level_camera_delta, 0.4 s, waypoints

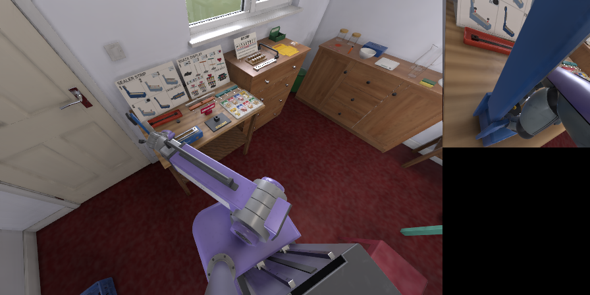R -332 743 524, -11 99 6, 7 -6 100, 22, tips 15 28 122, 24 63 123, 6 66 122, -8 29 66, -17 31 57. Base. Camera 831, 0 84 55, 100 0 0

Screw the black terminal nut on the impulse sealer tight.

R501501501499452499506t501496499i500505499m500504500r500499500l500500499 B500500500
